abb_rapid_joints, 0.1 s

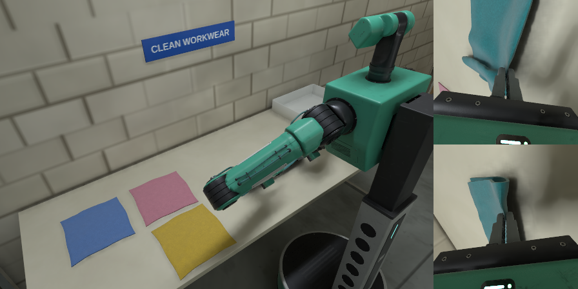R joints 62 21 -120 125 -165 92 31, 365 -47 56, 54 2 -84, -84 1 -54, 4. L joints 28 66 -85 134 0 -69 -2, 362 275 56, 53 1 -85, -85 0 -53, 4. Torso joints 757. Base. Camera -400 973 1025, 69 -44 -58, -57 -82 -5
T_ROB_R: MoveAbsJ [62.0,20.6,-120.0,125.1,-165.0,92.3,30.5], vmax, fine, tool0;
T_ROB_R: g_MoveTo 4.1;
T_ROB_L: MoveAbsJ [27.8,66.2,-85.1,134.4,-0.2,-68.7,-1.8], vmax, fine, tool0;
T_ROB_L: g_MoveTo 4.2;
Set_torso [756.6];
Set_base [0.0,0.0,0.0];

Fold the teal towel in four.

T_ROB_R: MoveAbsJ [66.9,14.1,-129.8,124.2,-164.6,92.4,41.5], vmax, fine, tool0;
T_ROB_R: g_MoveTo 4.4;
T_ROB_L: MoveAbsJ [24.3,65.9,-86.4,133.4,-7.8,-68.0,1.7], vmax, fine, tool0;
T_ROB_L: g_MoveTo 4.6;
Set_base [-0.1,0.0,0.0];
